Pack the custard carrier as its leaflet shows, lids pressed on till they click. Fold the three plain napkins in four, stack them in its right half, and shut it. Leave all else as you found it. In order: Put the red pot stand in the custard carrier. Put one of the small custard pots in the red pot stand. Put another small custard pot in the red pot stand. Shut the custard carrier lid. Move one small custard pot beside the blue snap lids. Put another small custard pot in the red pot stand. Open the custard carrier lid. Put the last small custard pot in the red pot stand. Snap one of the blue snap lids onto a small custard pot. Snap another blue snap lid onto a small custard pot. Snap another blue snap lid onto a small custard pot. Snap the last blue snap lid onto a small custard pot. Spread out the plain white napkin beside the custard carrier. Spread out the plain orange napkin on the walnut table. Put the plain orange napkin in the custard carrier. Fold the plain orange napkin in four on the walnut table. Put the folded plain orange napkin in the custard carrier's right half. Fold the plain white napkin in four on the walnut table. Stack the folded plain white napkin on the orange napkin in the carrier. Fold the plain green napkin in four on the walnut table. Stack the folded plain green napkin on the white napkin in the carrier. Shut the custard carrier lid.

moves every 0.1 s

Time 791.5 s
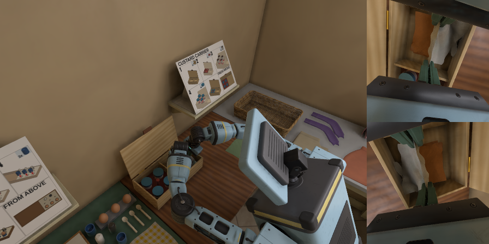C540 R509759482479596516428474564003e597711483 L494760465490596527573525436002e503713373

R502489498 L502490498
R503485497 L503485497501500501500
R504482497e504487502 L503481497
R505479496501500501500 L504478496
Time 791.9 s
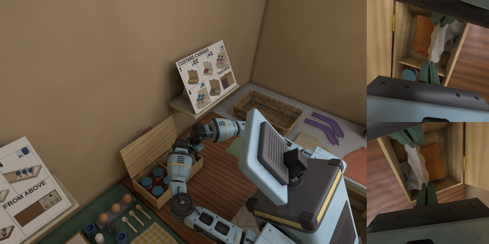C540 R510752481479596516428473564003e598707484 L495753464490595528572527436002e502710371

R505477495 L506477495
R506476494 L506476494e499485495
R507476493499500499500 L507476493
R508475492 L508475492499499500500
